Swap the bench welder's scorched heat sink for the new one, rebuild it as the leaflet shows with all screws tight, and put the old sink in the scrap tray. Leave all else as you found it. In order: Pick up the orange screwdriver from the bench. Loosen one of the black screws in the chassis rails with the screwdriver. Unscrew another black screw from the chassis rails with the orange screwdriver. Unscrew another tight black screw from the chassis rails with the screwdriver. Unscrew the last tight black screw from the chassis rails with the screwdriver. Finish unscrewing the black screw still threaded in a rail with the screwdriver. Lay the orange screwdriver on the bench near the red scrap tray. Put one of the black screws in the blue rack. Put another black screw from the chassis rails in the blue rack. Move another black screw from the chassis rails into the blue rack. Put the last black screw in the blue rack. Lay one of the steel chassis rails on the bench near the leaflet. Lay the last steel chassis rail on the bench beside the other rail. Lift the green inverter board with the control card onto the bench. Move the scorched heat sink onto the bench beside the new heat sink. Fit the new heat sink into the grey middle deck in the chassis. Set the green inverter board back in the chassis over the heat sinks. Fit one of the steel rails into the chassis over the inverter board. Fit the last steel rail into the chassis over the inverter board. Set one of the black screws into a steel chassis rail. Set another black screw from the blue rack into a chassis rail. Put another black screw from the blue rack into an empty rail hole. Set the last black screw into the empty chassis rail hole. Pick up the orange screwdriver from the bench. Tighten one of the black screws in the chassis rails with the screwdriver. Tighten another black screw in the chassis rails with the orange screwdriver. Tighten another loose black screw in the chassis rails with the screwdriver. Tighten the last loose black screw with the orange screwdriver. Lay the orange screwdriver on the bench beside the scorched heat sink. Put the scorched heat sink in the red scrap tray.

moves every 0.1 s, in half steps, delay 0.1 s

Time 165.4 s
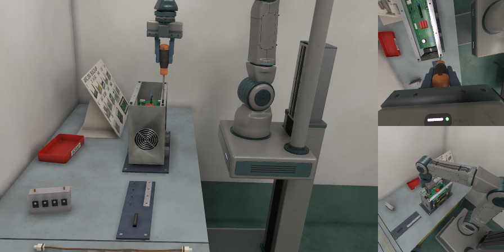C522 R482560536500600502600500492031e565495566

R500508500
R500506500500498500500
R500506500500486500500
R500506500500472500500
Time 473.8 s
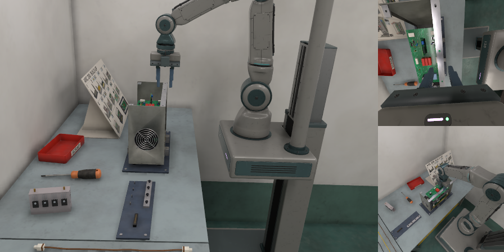C522 R481592574500600502600500504036e560495568

R501508496
R501502498
hold
hold
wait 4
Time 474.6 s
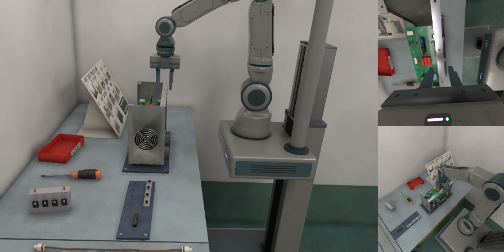C522 R481593573500600502600500504036e560496568

hold
R500508500
R503516500
R501520498
R498518499
R498518499
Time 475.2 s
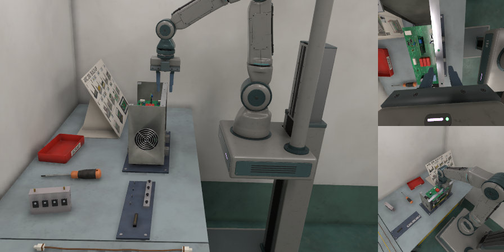C522 R481596573500600502600500504036e558496568

R500518500
R500512500
hold
hold
